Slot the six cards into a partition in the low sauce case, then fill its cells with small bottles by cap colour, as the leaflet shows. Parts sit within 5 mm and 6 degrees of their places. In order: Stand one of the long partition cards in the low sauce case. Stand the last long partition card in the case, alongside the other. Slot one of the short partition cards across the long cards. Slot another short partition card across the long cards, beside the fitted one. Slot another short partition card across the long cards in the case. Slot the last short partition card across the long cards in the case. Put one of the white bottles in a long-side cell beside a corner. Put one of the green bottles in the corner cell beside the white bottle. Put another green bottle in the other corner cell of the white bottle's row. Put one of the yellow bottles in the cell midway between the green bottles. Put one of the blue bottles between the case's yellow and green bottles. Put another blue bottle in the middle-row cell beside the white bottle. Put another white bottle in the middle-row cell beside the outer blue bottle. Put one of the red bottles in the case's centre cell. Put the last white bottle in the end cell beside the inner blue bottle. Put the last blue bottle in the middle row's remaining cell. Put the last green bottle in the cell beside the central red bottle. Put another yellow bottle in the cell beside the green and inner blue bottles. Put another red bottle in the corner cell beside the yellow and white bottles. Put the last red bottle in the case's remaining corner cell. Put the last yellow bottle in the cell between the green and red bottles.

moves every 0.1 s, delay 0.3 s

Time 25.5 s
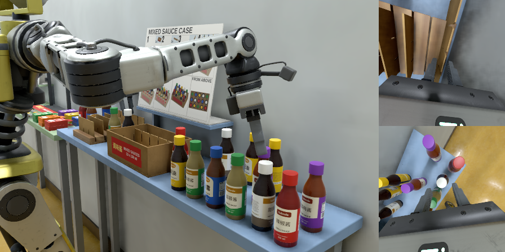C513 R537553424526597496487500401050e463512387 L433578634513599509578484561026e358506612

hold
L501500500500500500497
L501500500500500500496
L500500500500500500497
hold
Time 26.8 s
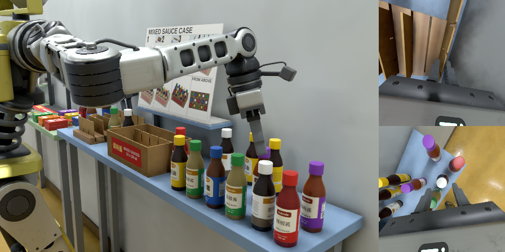C513 R537553424526597496487500401050e463512387 L433578634513599510578484561011e358506612

L500500500500500500497
hold
L501498501
L500490501e499492501
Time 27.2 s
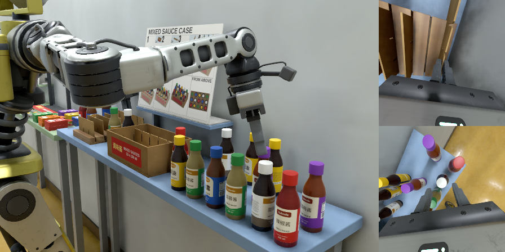C513 R537553424526597496487500401050e463512387 L433578634513599510578484561003e358506611

L500478500
L500464499501500499508
L499455499500500500500
L496452496
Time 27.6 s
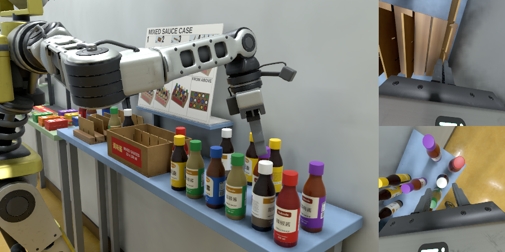C513 R537554424526597496487500401050e463513387 L433576634512599509578485561002e359505612

L496448493499500502500
L493448488499500502500
L490450483
L484457475499500502500
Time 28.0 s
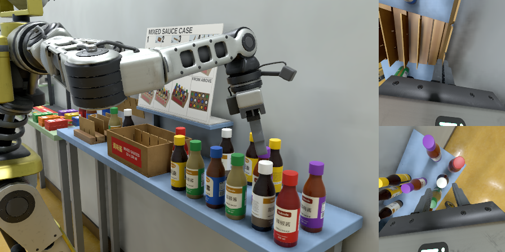C513 R537553424526597496487500401050e464513387 L432556633512599509578485561002e356499612

L480466466498500502500
L478480458e480493497
L478492453498500502500e480495497
L486498448
